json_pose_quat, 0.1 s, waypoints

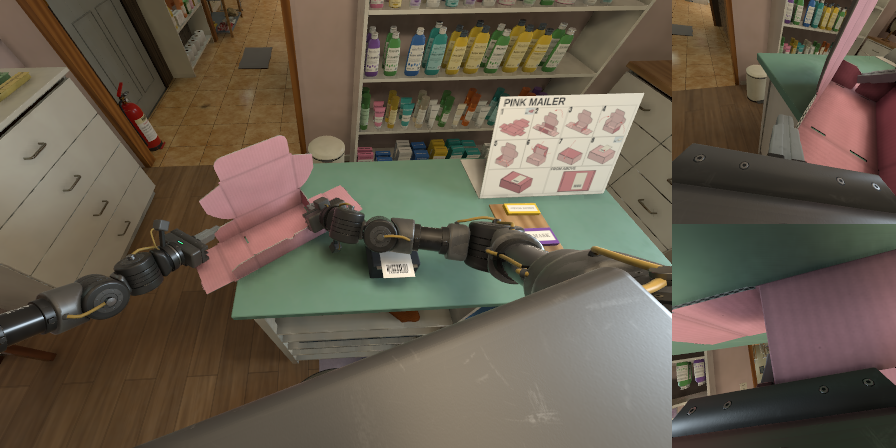R 615 -117 47, 81 22 -55, -26 97 0, 3. L 625 163 43, 62 -69 -38, -74 -67 0, 0. Base. Camera 120 -24 659, 55 -19 -81, -32 -95 0
{"right": {"position": [0.615, -0.117, 0.047], "rotation": [0.472, -0.115, 0.872, 0.062], "gripper": 0.003}, "left": {"position": [0.625, 0.163, 0.043], "rotation": [0.226, 0.761, -0.337, 0.506], "gripper": 0.000}, "base": [0.000, 0.000, 0.000]}

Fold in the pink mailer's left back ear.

{"right": {"position": [0.616, -0.117, 0.047], "rotation": [0.470, -0.115, 0.873, 0.062], "gripper": 0.000}, "left": {"position": [0.584, 0.135, 0.043], "rotation": [0.248, 0.743, -0.353, 0.511]}, "base": [0.000, 0.000, 0.001]}
